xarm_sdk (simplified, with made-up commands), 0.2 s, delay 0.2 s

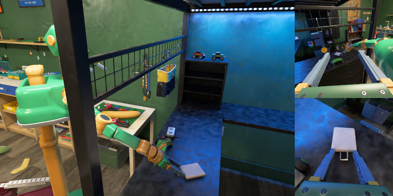R 488 -510 30, 74 -15 -66, -19 -98 1, 50. L 242 80 401, 30 -95 -10, -95 -30 3, 80. Camera 81 -1070 660, 36 85 -37, 92 -39 1
right.set_servo_cartesian([487.7, -510.3, 30.2, 179.5, -49.0, -10.8])
right.set_gripper_position(532)
left.set_servo_cartesian([241.6, 80.0, 400.8, 163.1, -83.9, -55.4])
left.set_gripper_position(850)

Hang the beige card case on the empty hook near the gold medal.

right.set_servo_cartesian([488.7, -510.1, 21.2, 179.3, -49.1, -10.8])
left.set_servo_cartesian([240.9, 80.2, 400.9, 163.3, -84.1, -55.7])
